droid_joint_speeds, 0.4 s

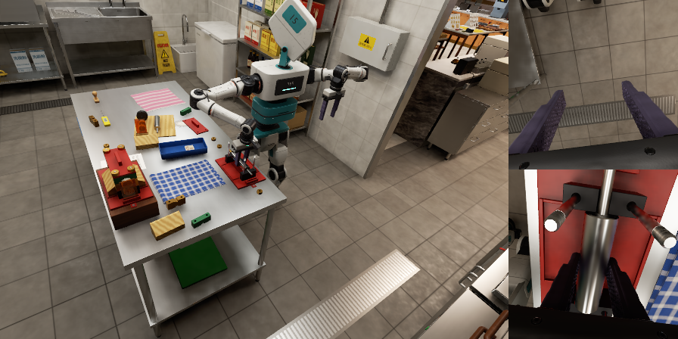R joints 71 85 -82 118 -91 90 33, 308 -402 58, -17 0 -98, 0 -100 0, 37. L joints 107 36 -81 112 111 -102 80, 372 125 266, 0 0 -100, -1 100 0, 80. Torso joints 399. Base. Camera 1311 -1071 1005, -61 47 -63, 54 84 10

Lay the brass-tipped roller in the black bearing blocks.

[0.00, 0.00, 0.00, 0.00, 0.00, 0.00, 0.00, 0.62, 0.00, 0.00, 0.00, 0.00, 0.00, 0.00, 0.00, 0.37, 0.000, 0.000, 0.000, 0.000]
